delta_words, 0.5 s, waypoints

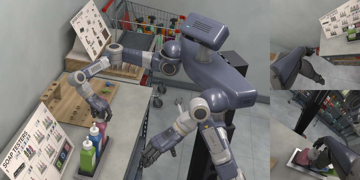R -98 1099 1329, 0 100 0, 96 0 -28, 50, tips 15 14 124, 24 79 125, 6 79 125, -10 40 66, -22 39 60. L 143 905 889, 0 100 0, 96 0 29, 96, tips 15 12 123, 21 -106 124, 4 -106 125, -13 -107 122, -28 -104 102. Base. Camera 1286, 4 57 82, 100 -6 0

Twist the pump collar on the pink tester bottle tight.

R left 1 down 1 away 1 cw 2 tipleft 1 close 14t500507500i500492500m500491500r500500499l500500500 L right 0 tipaway 0 B500500500
